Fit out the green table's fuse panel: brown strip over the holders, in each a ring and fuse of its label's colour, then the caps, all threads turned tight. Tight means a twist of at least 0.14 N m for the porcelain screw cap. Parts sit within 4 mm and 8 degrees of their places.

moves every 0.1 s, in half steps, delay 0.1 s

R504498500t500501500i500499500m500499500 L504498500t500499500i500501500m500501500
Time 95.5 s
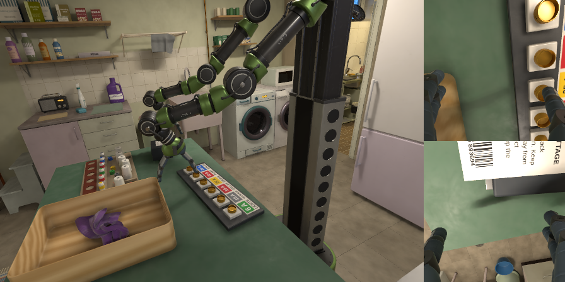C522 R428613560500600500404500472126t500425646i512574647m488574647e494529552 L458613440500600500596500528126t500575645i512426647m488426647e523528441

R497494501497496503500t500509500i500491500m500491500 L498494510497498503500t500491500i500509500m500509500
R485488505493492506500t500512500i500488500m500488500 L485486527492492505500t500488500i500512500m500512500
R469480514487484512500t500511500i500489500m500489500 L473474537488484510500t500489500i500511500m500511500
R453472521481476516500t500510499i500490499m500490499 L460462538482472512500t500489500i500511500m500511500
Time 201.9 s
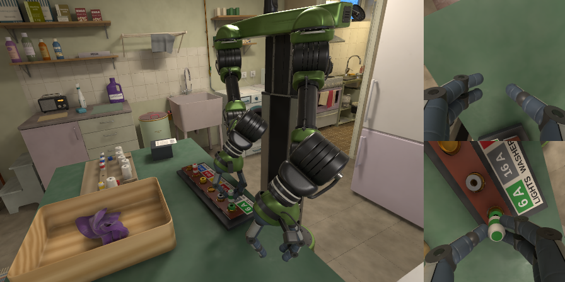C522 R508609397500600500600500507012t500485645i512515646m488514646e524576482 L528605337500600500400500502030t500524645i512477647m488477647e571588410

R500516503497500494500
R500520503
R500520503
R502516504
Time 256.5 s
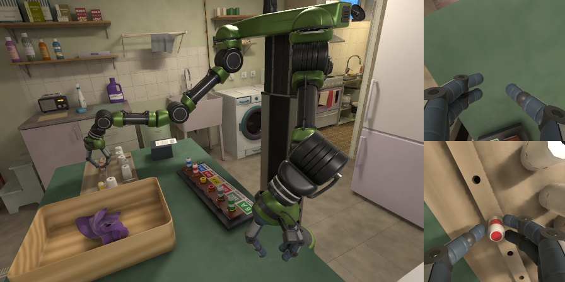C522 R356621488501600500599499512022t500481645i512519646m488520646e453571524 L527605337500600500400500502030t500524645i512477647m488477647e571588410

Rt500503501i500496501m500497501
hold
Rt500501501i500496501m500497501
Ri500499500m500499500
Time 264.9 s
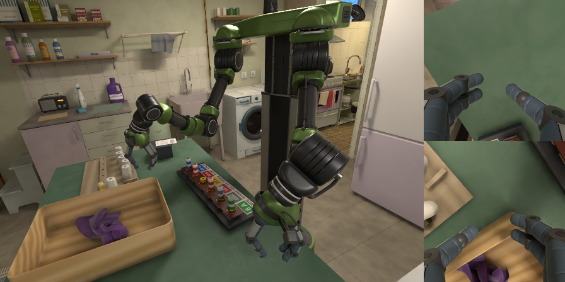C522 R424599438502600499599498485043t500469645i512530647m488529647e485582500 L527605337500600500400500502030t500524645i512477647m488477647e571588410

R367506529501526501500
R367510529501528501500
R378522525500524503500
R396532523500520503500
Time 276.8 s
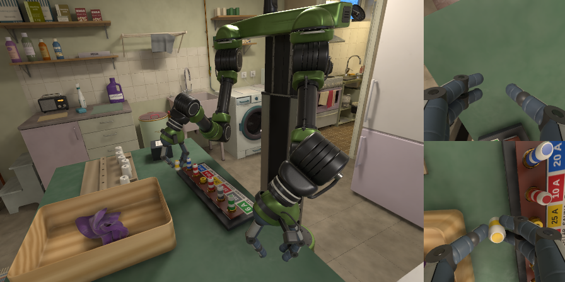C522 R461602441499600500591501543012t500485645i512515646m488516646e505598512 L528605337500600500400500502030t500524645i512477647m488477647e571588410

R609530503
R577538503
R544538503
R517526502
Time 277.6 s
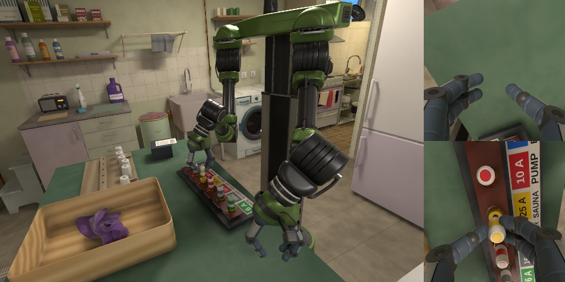C522 R483609441500600500591500542012t500485645i512515646m488516646e515602518 L527605337500600500400500502030t500524645i512477647m488477647e571588410

Rm500491497
R499500504498500496500
R496504504498500493500
R496510504497500492500
R499518504
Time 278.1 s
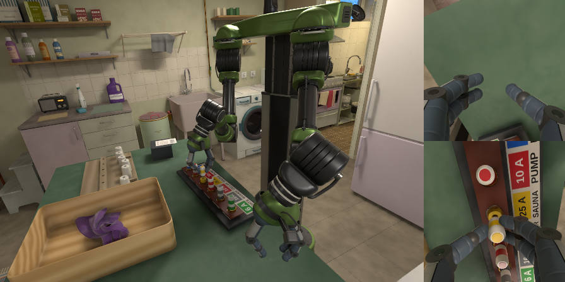C522 R483610441502600500590499543012t500485645i512515646m488515646e514602518 L528605337500600500400500502030t500524645i512477647m488477647e571588410

R499520504
R502520504
R500514503
hold
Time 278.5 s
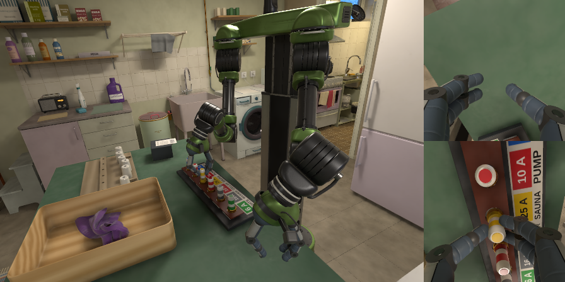C522 R482613441504600499590497543012t500485645i512515646m488515646e514603520 L527605337500600500400500502030t500524645i512477647m488477647e571588410

hold
hold
hold
Rt500504499i500497499m500496499
R500496503t500499500i500499500m500499500
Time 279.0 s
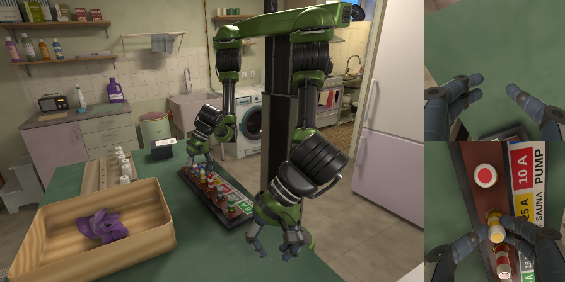C522 R482614441504600499590497543012t500485645i512515646m488515646e514603521 L527605337500600500400500502030t500524645i512477647m488477647e571588410

Rt500498500i500502500m500501500
R500492503t500497500i500503500m500503500
R500480503t500497500i500504500m500504500
R499462504t500495500i500505500m500505500
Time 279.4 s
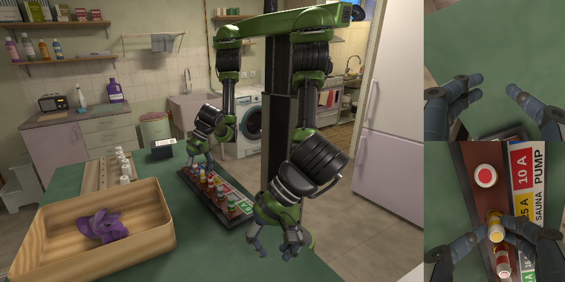C522 R482614441504600499590497543017t500482645i512517646m488517647e514603520 L528605337500600500400500502030t500524645i512477647m488477647e571588410

R487438505
R468424505t500496500i500504500m500503500
R434428507t500490500i500509500m500509500
R401448509
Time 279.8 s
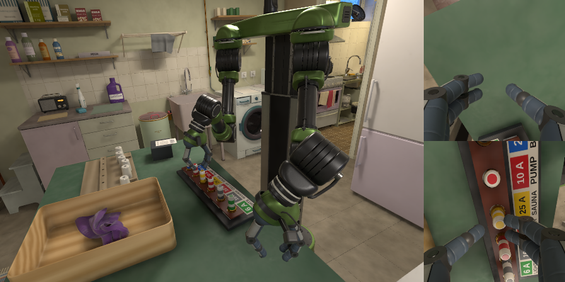C522 R479604441504600499590497543027t500478645i512521646m488522647e513601516 L528605337500600500400500502030t500524645i512477647m488477647e571588410

R377472511501500501500i500507500
R367492513
R365504513
R366510515500500503500
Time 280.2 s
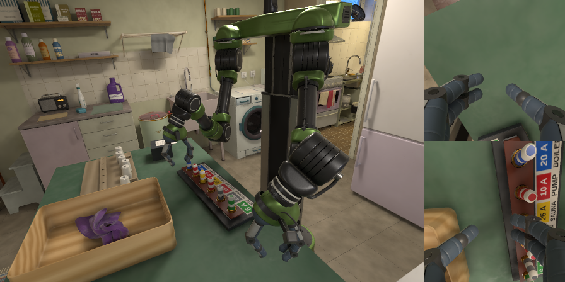C522 R459599442504600500590497543043t500469645i512529646m488529647e504597511 L527605337500600500400500502030t500524645i512477647m488477647e571588410

R366510515
R366512515
R366512512
R366512512499500504500
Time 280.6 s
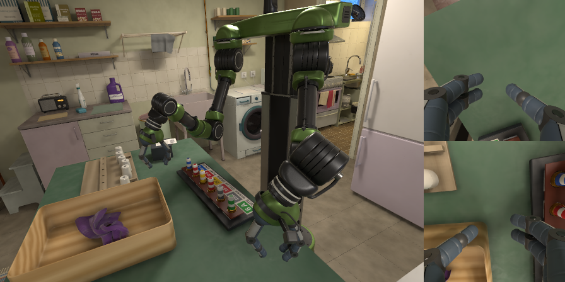C522 R436601444503600500590497543043t500469645i512530646m488530647e493594511 L528605337500600500400500502030t500524645i512477647m488477647e571588410

R366512512
R367512513
R376516513
R393522512
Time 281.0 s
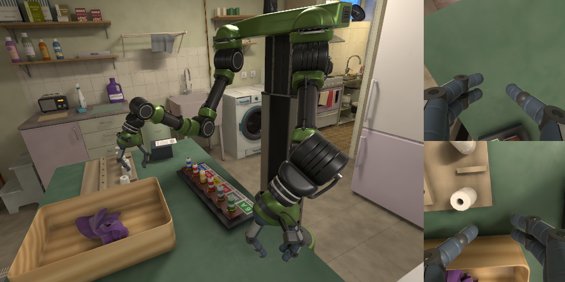C522 R413604446502600500590498543043t500469645i512530646m488530647e482588509 L527605337500600500400500502030t500524645i512477647m488477647e571588410

R423526510
R454528506
R477518504
hold
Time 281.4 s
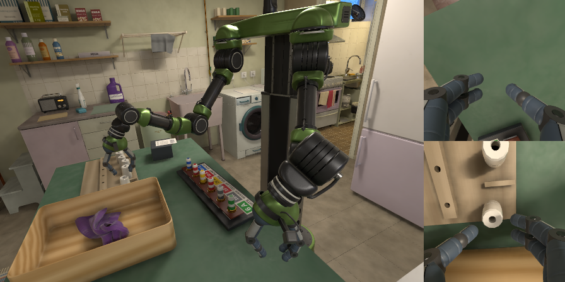C522 R400608447502600500590498543043t500469645i512530646m488530647e475583509 L527605337500600500400500502030t500524645i512477647m488477647e571588410

hold
hold
R501510501500502503500
R501520501
R501534501500500503500
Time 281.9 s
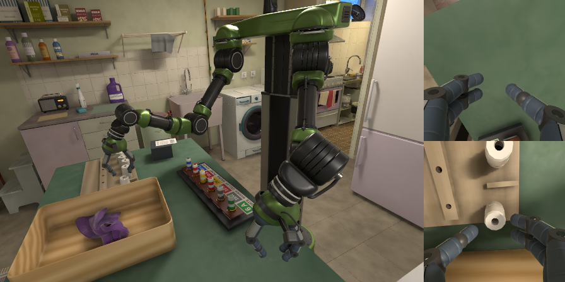C522 R400609447501600500591499542043t500469645i512530646m488530647e475583510 L528605337500600500400500502030t500524645i512477647m488477647e571588410

R501538501500500503500t500504500i500496500m500496500
R501536501t500503500i500498500m500497500
R503528503i500497500m500497500
R502516504t500504499i500497500m500496499
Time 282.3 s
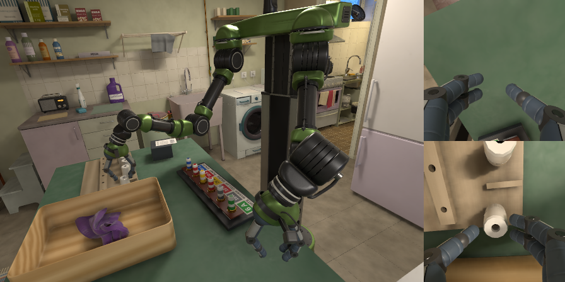C522 R400615447500600500591500542039t500471645i512527646m488527647e477585511 L527605337500600500400500502030t500524645i512477647m488477647e571588410

Rt500508498i500494499m500493498
R500500503t500501500i500499500m500499500
Ri500497501
Rt500500501i500499500m500499500
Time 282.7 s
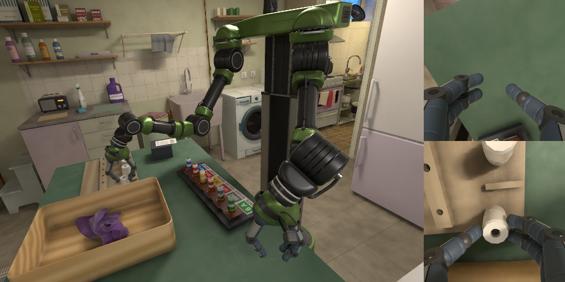C522 R400617447499600500591500542031t500475644i512524646m488524646e477586511 L527605337500600500400500502030t500524645i512477647m488477647e571588410

Rt500507499i500495499m500495499
Rt500510497i500494498m500493498
R501496501t500505499i500497499m500496499
R507486504t500505499i500495499m500495499
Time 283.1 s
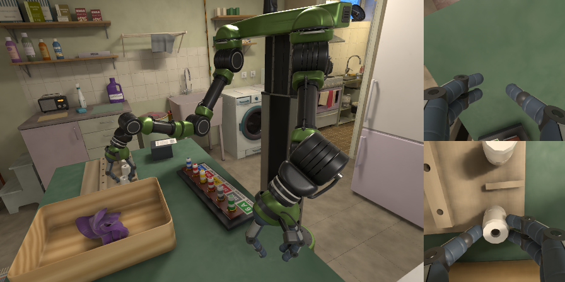C522 R400617447499600500591500542029t500477645i512523646m488523646e477586511 L527605337500600500400500502030t500524645i512477647m488477647e571588410

R517472505t500506498i500494498m500494498
R544462508500496500500t500507498
R573458510500492500500t500508497i500493498m500493498
R600456514500486500500t500508498
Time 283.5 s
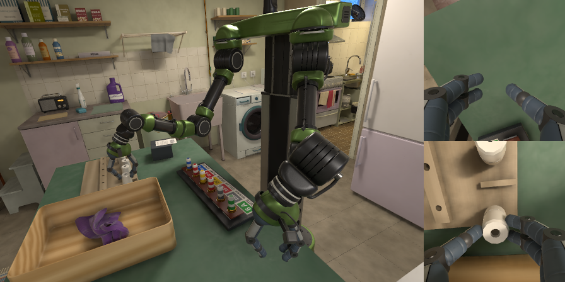C522 R404613447499600500590501543029t500476645i512523646m488523646e478587511 L527605337500600500400500502030t500524645i512477647m488477647e571588410

R615458517500484500500t500509497i500493498m500492498
R625460518501484499500t500510497i500492498m500491498
R628462518501484499500t500511497i500491498m500490498
R629462520501484499500i500490498
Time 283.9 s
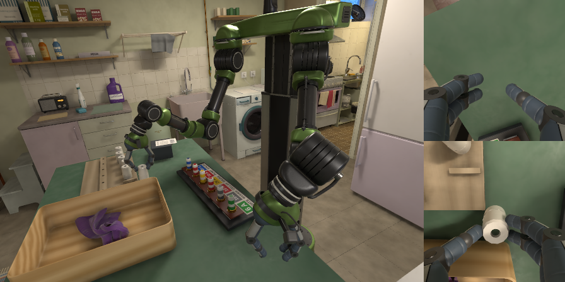C522 R423606449499600500586501551029t500477645i512523646m488523646e487593514 L528605337500600500400500502030t500524645i512477647m488477647e571588410

R629462517501484499500
R631462518501484499500m500490497
R629464517501484499500
R629464520500484497500
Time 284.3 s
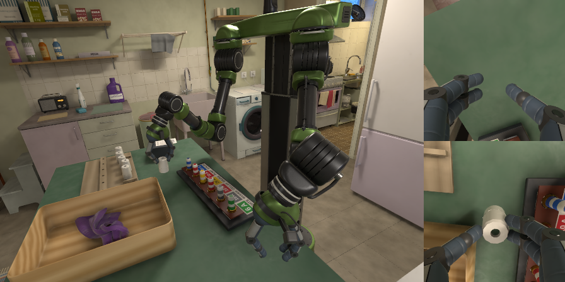C522 R445600452499600500581501558028t500477645i512522646m488522646e497598517 L528605337500600500400500502030t500524645i512477647m488477647e571588410

R628466518500484497500
R621472517500484497500
R607482515501486499500
R580496511501490499500
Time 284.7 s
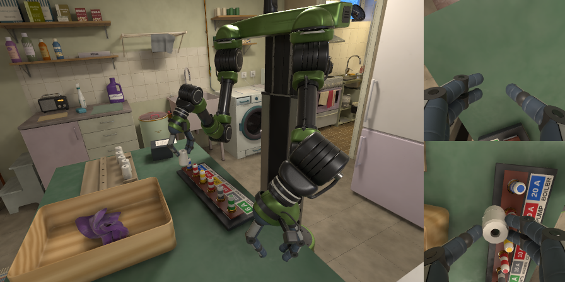C522 R466595454499600499575501566028t500477645i512522646m488522646e505601520 L528605337500600500400500502030t500524645i512477647m488477647e571588410

R550508508
R524510506
R510508504
hold
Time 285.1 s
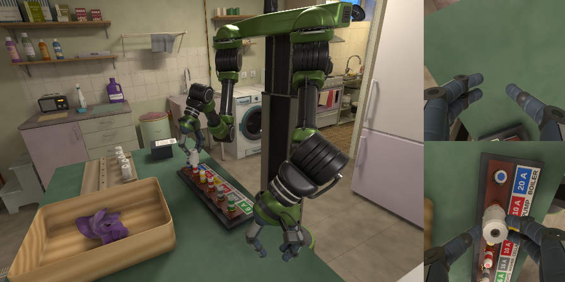C522 R474596455499600500573500568028t500477645i512522646m488522646e510603522 L528605337500600500400500502030t500524645i512477647m488477647e571588410

hold
hold
R500514506499500499500
R500530506500500497500
R500546506
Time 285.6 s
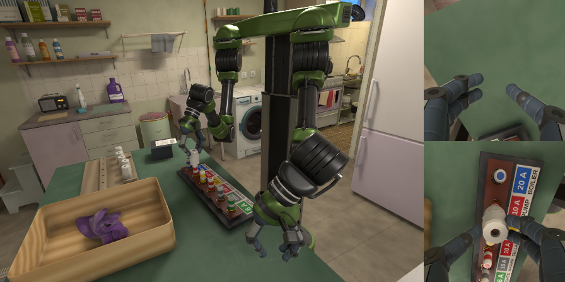C522 R475596455500600500573500568028t500477645i512522646m488522646e510603523 L528605337500600500400500502030t500524645i512477647m488477647e571588410

R499552504
R500548503
R500540503
R500530503
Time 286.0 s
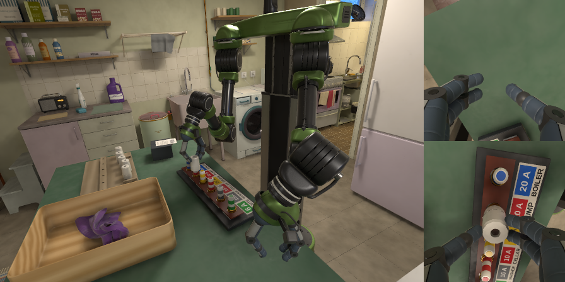C522 R475605456501600501573499568028t500477645i512522646m488522646e512605528 L527605337500600500400500502030t500524645i512477647m488477647e571588410

R500522503
R500514503
R500506503
hold
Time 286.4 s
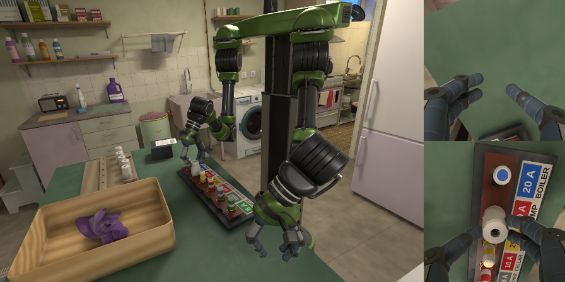C522 R475609456501600500573499568028t500476645i512522646m488522646e513606531 L528605337500600500400500502030t500524645i512477647m488477647e571588410

hold
R502500504500532500500
R502500504500566500500
R500500503500594500500
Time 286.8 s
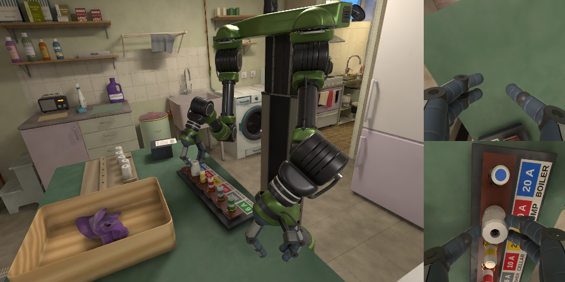C522 R475609456501600500579499562028t500476645i512522646m488522646e513606531 L528605337500600500400500502030t500524645i512477647m488477647e571588410

R500500503500598500500t500509498i500494498m500493498
R500498503500572500500t500503499i500498499m500498499
Rt500499500i500501500m500501500
R500496503t500498500i500502500m500502500
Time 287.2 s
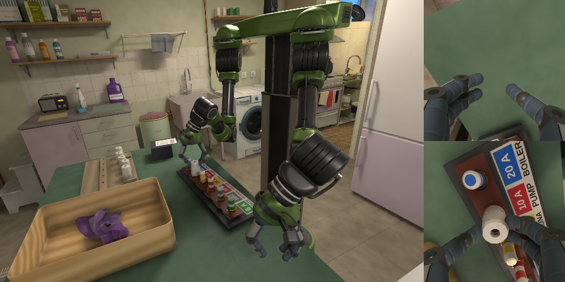C522 R475609456501600500599499517030t500476645i512523646m488523646e513604526 L528605337500600500400500502030t500524645i512477647m488477647e571588410

R500492503t500497500i500503500m500503500
R500480503t500496500i500504500m500503500
R496466504m500503500
R476448508t500497500i500504500m500504500
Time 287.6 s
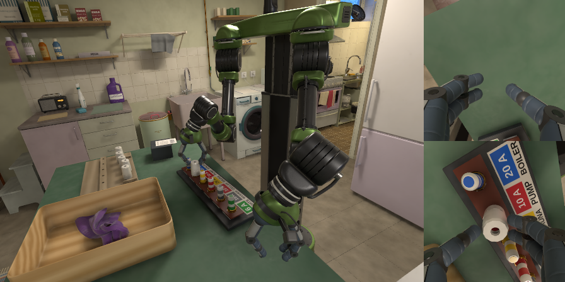C522 R474608456501600500599499514037t500472645i512526647m488526646e513604524 L527605337500600500400500502030t500524645i512477647m488477647e571588410

R451438512
R417446518500496500500
R393466524500494500500
R376488527499492501500
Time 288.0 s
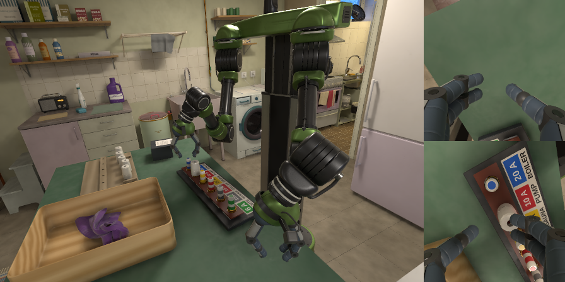C522 R465599457501600500599499515042t500470645i512529647m488529646e509602519 L528605337500600500400500502030t500524645i512477647m488477647e571588410

R372502528499494501500
R369508529499494501500
R369512529500494503500
R369512529500494503500
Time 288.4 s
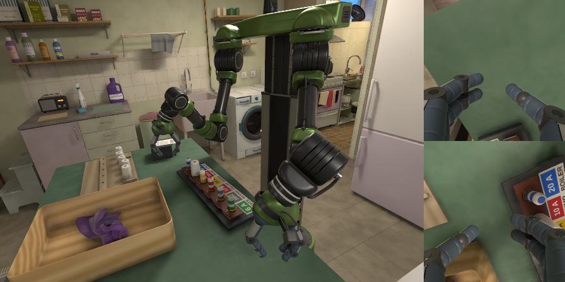C522 R444599462501600500598499519042t500470645i512529647m488529646e499599519 L527605337500600500400500502030t500524645i512477647m488477647e571588410

R371512527500494503500
R371512527499494501500
R371512527499492501500
R371514530499492501500
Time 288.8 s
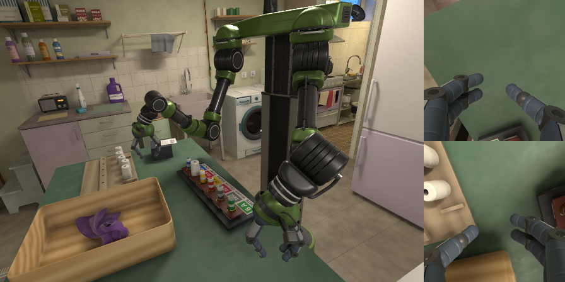C522 R422601466501600500597499523042t500470645i512529647m488529646e489596519 L527605337500600500400500502030t500524645i512477647m488477647e571588410

R372516528500494503500
R382520527500494503500
R397522522
R427526517499496501500
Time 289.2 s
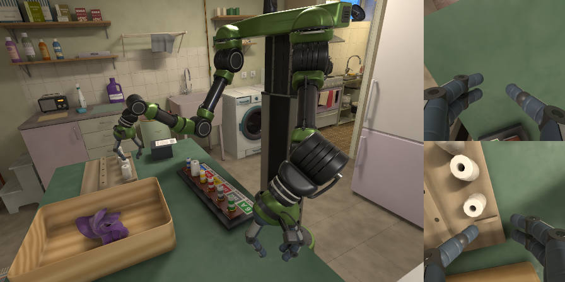C522 R400604470501600500596499527042t500470645i512529647m488529646e478591520 L527605337500600500400500502030t500524645i512477647m488477647e571588410

R457526511
R480520506
hold
R500502503
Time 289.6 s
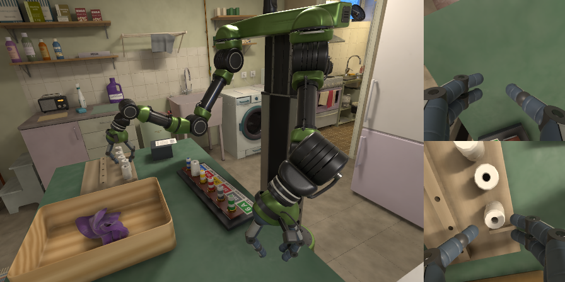C522 R392608472501600500596499528042t500470645i512529647m488529646e474589521 L527605337500600500400500502030t500524645i512477647m488477647e571588410

hold
hold
R501510501
R501520501
R501534501
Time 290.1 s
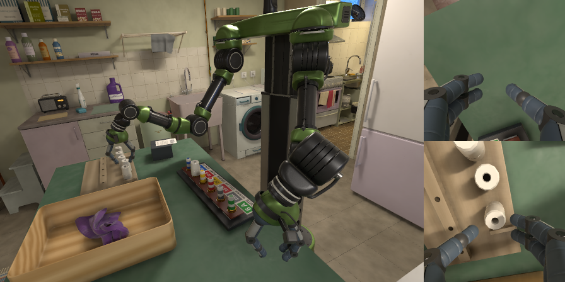C522 R392609472500600500596500528042t500470645i512529647m488529646e474589521 L527605337500600500400500502030t500524645i512477647m488477647e571588410

R500540503t500503500i500497500m500497500
R500538503m500498500
R500528503m500497500
R501516501t500503500i500497500m500497500
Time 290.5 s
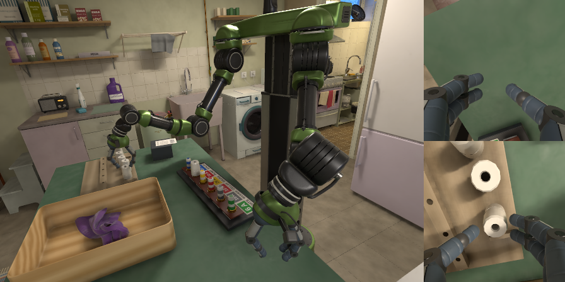C522 R392615472500600500596500528039t500472645i512527647m488528646e476590522 L527605337500600500400500502030t500524645i512477647m488477647e571588410

Rt500508498i500494499m500493499
Rt500500501i500499500m500499500
Rm500497500
Rt500503500i500497500
